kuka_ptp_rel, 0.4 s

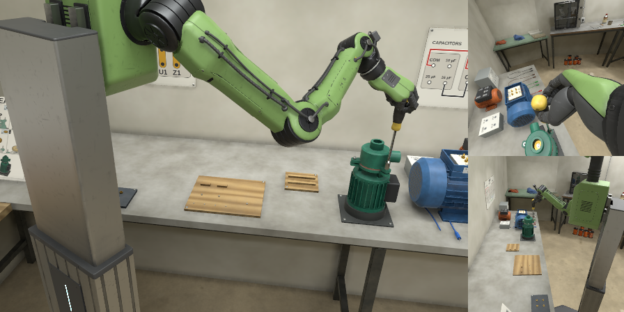R joints 29 37 91 -90 103, 600 -498 385, 62 -2 -79, -14 -99 -9, 22, tips 14 27 124, 24 65 125, 7 63 125, -10 42 56. Torso joints 923. Base. Camera -530 -760 767, 72 52 -46, 60 -80 2

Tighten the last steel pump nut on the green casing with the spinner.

PTP_REL {A1 10.25, A2 -2.35, A3 -10.44, A4 -7.83, A5 -18.91}
GRIP(31.8)
SET_thumb({thumb_x -0.9, thumb_y -10.9, thumb_z 1.2})
SET_index({index_x 0.7, index_y 7.4, index_z 0.1})
SET_middle({middle_x 0.2, middle_y 7.3, middle_z 0.9})
SET_ring({ring_x 0.0, ring_y -1.1, ring_z 1.1})
